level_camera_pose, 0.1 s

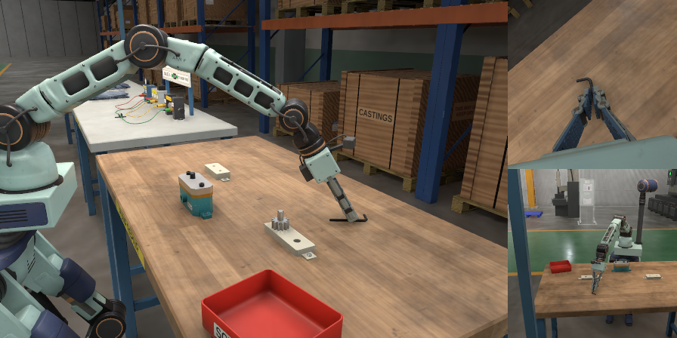R 234 408 889, 51 86 -1, -2 0 -100, 6. Base. Camera 431, 0 31 95, 100 0 0
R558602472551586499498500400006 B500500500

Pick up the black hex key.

R558601472551586498498499400000
